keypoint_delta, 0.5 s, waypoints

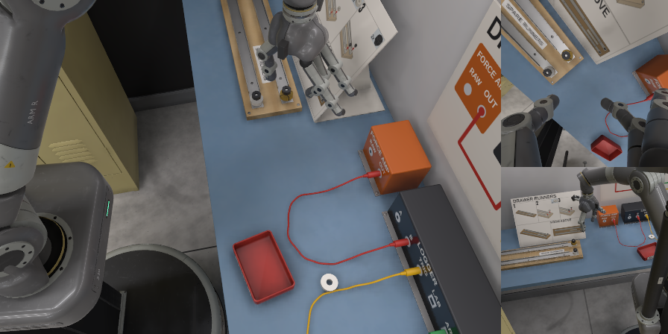R 65 638 598, 0 100 0, 85 0 -53, 75, tips 0 -58 176, 30 121 160, 0 40 178, -30 121 160. Camera 820, -4 86 51, 100 5 0

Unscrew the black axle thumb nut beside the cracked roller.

R496534553579500515423499484t500520500i500504496m500490500r500504496
